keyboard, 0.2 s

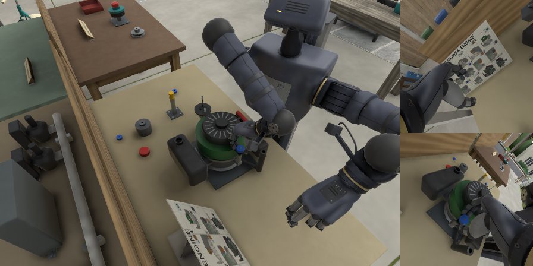R 114 684 505, 0 100 0, -73 0 69, 28, tips 14 25 124, 24 68 125, 6 68 126, -9 40 60, -21 39 54. L 226 566 223, 0 100 0, 91 0 42, 58, tips 15 -10 125, 24 -83 126, 6 -83 125, -10 -40 66, -22 -39 60. Base. Camera 1639, -3 76 65, 100 4 0

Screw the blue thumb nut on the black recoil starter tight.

R> z5 thumb 1 0 0 middle 0 1 0 ring 0 1 3 little 0 0 1
